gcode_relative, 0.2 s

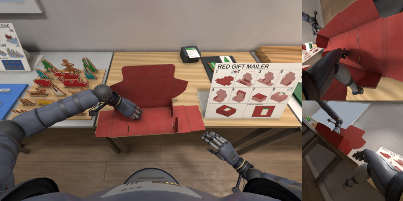R 309 -286 781, 63 51 -59, 38 45 81, 95, tips 15 -8 124, 21 102 125, 4 102 125, -12 103 122, -28 101 104. L 484 122 837, 59 -4 -80, 57 72 39, 96, tips 14 21 118, 16 -117 117, 4 -116 120, -12 -112 119, -28 -109 99. Base. Head 0 56. Camera 119 0 1449, 57 0 -82, 0 -100 0

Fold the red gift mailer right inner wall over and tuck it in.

T1 G91 G1 X1.9 Y4.1 Z-16.1 A4.2 B-3.4 C-6.3 S95.2
